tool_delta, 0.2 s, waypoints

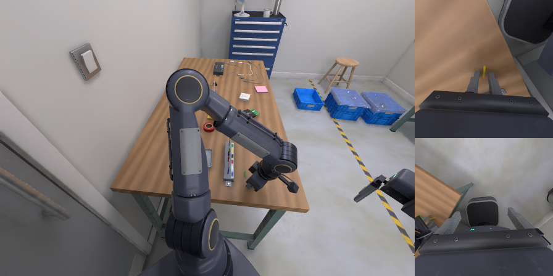R 418 406 140, 0 100 0, 56 0 -83, 110. L 169 582 328, -19 97 18, -70 0 -71, 20. Camera 1397, 0 71 70, 100 0 0

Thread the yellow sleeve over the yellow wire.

R500500500500500500500 L500499501500500500480
